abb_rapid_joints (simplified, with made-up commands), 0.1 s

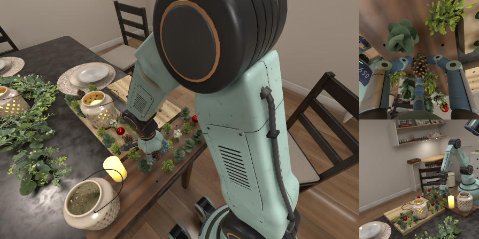R joints -5 12 127 -9 32 63, 339 15 76, -3 -7 -100, 64 -76 4, 36, tips 0 -25 147, 23 13 147, -23 13 147. Torso joints 191. Base. Head -42 50. Camera 35 158 676, 48 -43 -76, -67 -74 0
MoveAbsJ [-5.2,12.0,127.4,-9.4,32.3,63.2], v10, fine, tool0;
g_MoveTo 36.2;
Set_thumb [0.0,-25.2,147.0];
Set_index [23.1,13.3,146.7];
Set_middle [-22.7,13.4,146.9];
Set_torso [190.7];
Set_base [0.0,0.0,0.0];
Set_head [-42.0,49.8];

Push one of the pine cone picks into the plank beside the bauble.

g_MoveTo 19.8;
Set_thumb [0.0,-15.2,143.0];
Set_index [12.1,7.3,141.7];
Set_middle [-10.7,5.4,140.9];
Set_base [-0.2,0.2,0.0];
